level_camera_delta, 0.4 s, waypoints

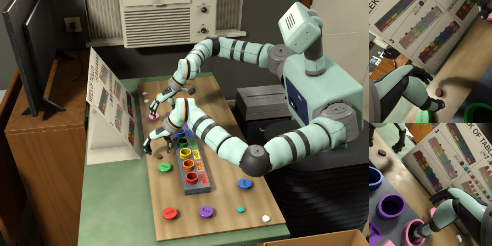R -87 817 1227, 0 100 0, -97 0 -25, 70, tips 13 -2 105, 18 81 105, 4 80 105. L -96 830 1014, 2 100 0, 100 -2 -1, 52, tips 12 -7 104, 18 -72 105, 3 -71 105. Base. Camera 871, -1 57 82, 100 1 0

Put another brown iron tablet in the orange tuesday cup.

R500464500500500500499t500500499i500499500m500500500 L500500500500500500501t500500500i500499500m500500500 B500500500
